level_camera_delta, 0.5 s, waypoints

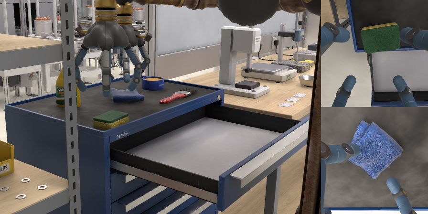R -123 306 1513, 0 100 0, -99 0 -13, 75, tips 0 -47 179, 146 0 158, 0 47 179, -146 0 158. L -147 271 1200, 0 100 -1, -10 1 100, 115, tips 0 67 179, 67 0 179, 0 -67 179, -67 0 179. Camera 1356, 0 27 96, 100 -1 0

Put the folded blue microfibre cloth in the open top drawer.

R497530500500492500486t500509497i497500503m500488496r501500502 L500500500500500500501t500500500i500500500r500500500
